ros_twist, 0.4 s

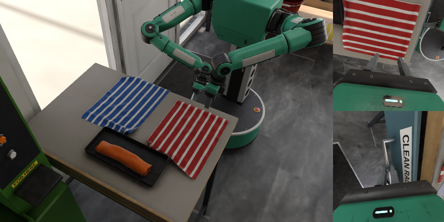R 511 -19 715, 58 6 -82, 81 10 58, 12. L 687 160 989, 10 -8 -99, -99 -12 -9, 56. Base. Camera 1532 536 1941, -54 -39 -75, -59 81 0

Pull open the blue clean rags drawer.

right_twist: {linear: {x: -0.109, y: -0.013, z: 0.001}, angular: {x: -0.01, y: 0.13, z: 0.00}}
right_gripper: {position: 0.000}
left_twist: {linear: {x: 0.000, y: 0.000, z: 0.000}, angular: {x: 0.00, y: 0.00, z: 0.00}}
left_gripper: {position: 0.056}
cmd_vel: {linear: {x: 0.000, y: 0.000}, angular: {z: 0.000}}
